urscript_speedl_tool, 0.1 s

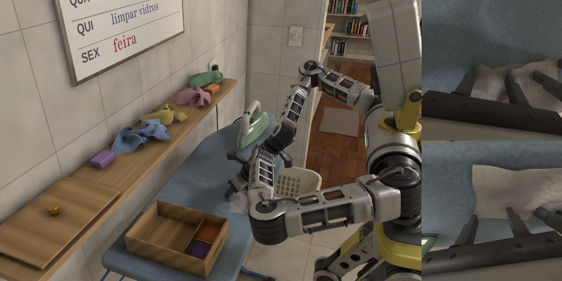R 129 757 1068, -52 84 12, -22 0 -98, 56. L 68 756 959, -36 85 39, 74 0 68, 55. Base. Camera 1653, -1 50 87, 100 2 0

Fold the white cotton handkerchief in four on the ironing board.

speedl(in_tool([0.004, 0.001, 0.009, 0.00, 0.00, 0.00]), a=5) # right
rq_move(125) # right
speedl(in_tool([-0.006, 0.001, 0.007, 0.00, 0.00, 0.00]), a=5) # left
rq_move(125) # left
set_base([0.000, 0.000, 0.00])
